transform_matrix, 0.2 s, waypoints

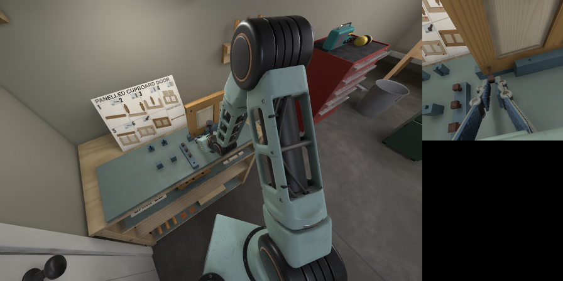R 458 344 899, 50 55 -67, 74 -67 0, 13. Base. Camera -7 154 1525, 60 16 -79, 26 -97 0
matrix: 0.447 0.744 0.497 0.458 0.497 -0.669 0.553 0.344 0.744 0.000 -0.669 0.899; gripper: 0.013
base: 0.000 0.000 0.000

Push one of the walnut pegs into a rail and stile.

matrix: 0.446 0.744 0.497 0.462 0.497 -0.668 0.553 0.348 0.744 0.000 -0.668 0.899; gripper: 0.000
